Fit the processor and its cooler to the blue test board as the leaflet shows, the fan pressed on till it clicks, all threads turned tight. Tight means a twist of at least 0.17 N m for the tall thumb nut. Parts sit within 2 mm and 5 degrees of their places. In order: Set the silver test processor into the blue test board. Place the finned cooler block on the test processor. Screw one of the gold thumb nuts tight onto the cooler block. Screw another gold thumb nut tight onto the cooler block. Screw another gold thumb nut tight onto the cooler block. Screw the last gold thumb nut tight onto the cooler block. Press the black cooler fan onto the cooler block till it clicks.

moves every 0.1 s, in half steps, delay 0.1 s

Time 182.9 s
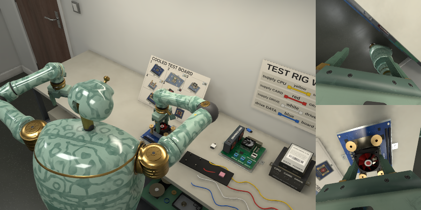C541 R500769519500600501436501423059e547695467 L375736527500600500596500473110e315698490

hold
hold
R500496500498500500519
R500498500
hold
R500498498
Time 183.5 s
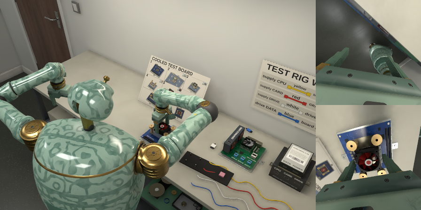C541 R501769520500600501436500423078e547695467 L375736527500600500596500473110e315698490

R500480498
R499458498
R497446495
R494440490
R485432476
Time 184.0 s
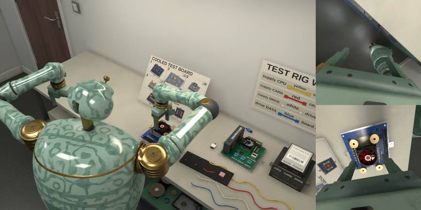C541 R500758519500600501437500423078e547688466 L375736527500600500596500473110e315698490

R476424463
R472420456
R474424456
R478440466
R485460476
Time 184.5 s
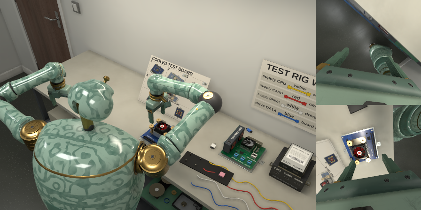C541 R494739508500600501436501423078e547675460 L375736527500600500596500473110e315698490

R491478487
hold
hold
hold
R500500498
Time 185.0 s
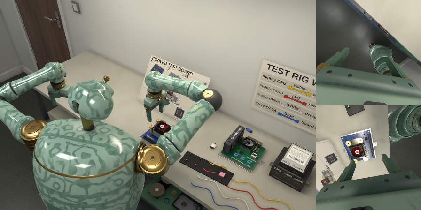C541 R492736507500600500436500423078e547673460 L375736527500600500596500473110e315698490

hold
hold
hold
hold
hold
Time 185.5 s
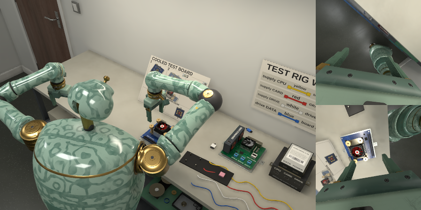C541 R492736507500600500436500423078e547674460 L375736527500600500596500473110e315698490

done
